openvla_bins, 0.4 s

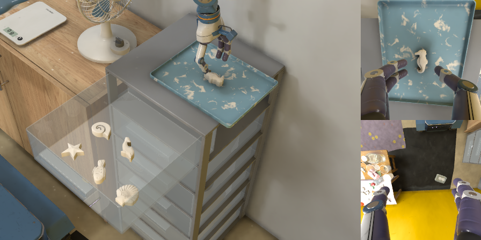R -424 342 908, -5 67 74, 66 -54 52, 126, tips 0 -75 146, 12 74 147, -12 74 147. L 95 -166 1381, 13 70 70, -67 58 -46, 55, tips 0 36 145, 12 -35 146, -12 -35 146. Camera 1125, 4 -67 -74

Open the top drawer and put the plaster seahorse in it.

128 128 128 128 128 128 255 128 128 128 128 128 128 128 128 128 127 137 139 128 129 126 91 128 124 128 128 132 128 128 132 128
